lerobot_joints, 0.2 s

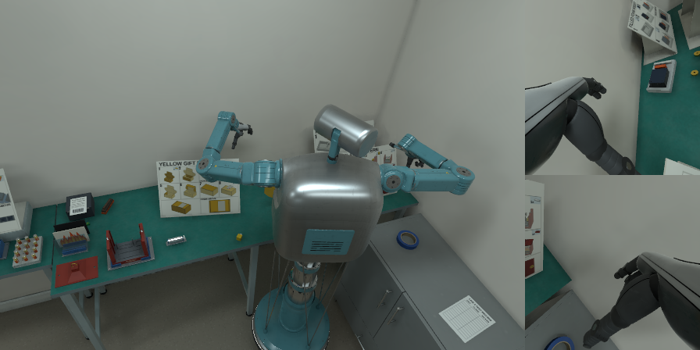R joints -24 86 21 123 44 -99 89, 339 -530 338, -12 -13 -98, 47 -88 6, 69, tips 15 -11 123, 15 104 124, 6 44 74. L joints 45 52 -27 91 72 -75 -15, 522 332 332, 2 -2 -100, -82 57 -2, 96, tips 15 30 113, 21 -123 113, 4 -123 114. Torso joints 506. Base. Camera -974 330 1472, 73 -6 -68, -2 -100 6
{"right_j1.pos": -23.7, "right_j2.pos": 86.4, "right_j3.pos": 20.5, "right_j4.pos": 123.5, "right_j5.pos": 44.5, "right_j6.pos": -98.8, "right_j7.pos": 88.8, "right_grip.pos": 72, "right_thumb_x.pos": 14.9, "right_thumb_y.pos": -10.7, "right_thumb_z.pos": 123.5, "right_index_x.pos": 15.1, "right_index_y.pos": 103.7, "right_index_z.pos": 124.3, "right_middle_x.pos": 6.3, "right_middle_y.pos": 43.8, "right_middle_z.pos": 73.8, "left_j1.pos": 45.1, "left_j2.pos": 51.6, "left_j3.pos": -26.7, "left_j4.pos": 91.4, "left_j5.pos": 72.0, "left_j6.pos": -75.0, "left_j7.pos": -15.1, "left_grip.pos": 100, "left_thumb_x.pos": 15.2, "left_thumb_y.pos": 29.8, "left_thumb_z.pos": 112.5, "left_index_x.pos": 20.9, "left_index_y.pos": -122.5, "left_index_z.pos": 112.8, "left_middle_x.pos": 4.1, "left_middle_y.pos": -123.3, "left_middle_z.pos": 114.2, "t1.pos": 506.0, "forward.pos": 0.0, "left.pos": 0.0, "turn_left.pos": 0.0}

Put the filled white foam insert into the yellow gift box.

{"right_j1.pos": -23.7, "right_j2.pos": 86.4, "right_j3.pos": 20.5, "right_j4.pos": 123.5, "right_j5.pos": 44.4, "right_j6.pos": -98.9, "right_j7.pos": 88.8, "right_grip.pos": 72, "right_thumb_x.pos": 14.8, "right_thumb_y.pos": -10.2, "right_thumb_z.pos": 123.5, "right_index_x.pos": 15.9, "right_index_y.pos": 103.3, "right_index_z.pos": 124.5, "right_middle_x.pos": 6.3, "right_middle_y.pos": 43.8, "right_middle_z.pos": 73.9, "left_j1.pos": 45.0, "left_j2.pos": 51.7, "left_j3.pos": -26.7, "left_j4.pos": 91.7, "left_j5.pos": 72.0, "left_j6.pos": -74.9, "left_j7.pos": -15.0, "left_grip.pos": 100, "left_thumb_x.pos": 15.2, "left_thumb_y.pos": 30.0, "left_thumb_z.pos": 112.7, "left_index_x.pos": 20.8, "left_index_y.pos": -122.7, "left_index_z.pos": 112.7, "left_middle_x.pos": 4.1, "left_middle_y.pos": -123.2, "left_middle_z.pos": 114.3, "t1.pos": 506.0, "forward.pos": 9.0, "left.pos": -7.0, "turn_left.pos": -6.8}
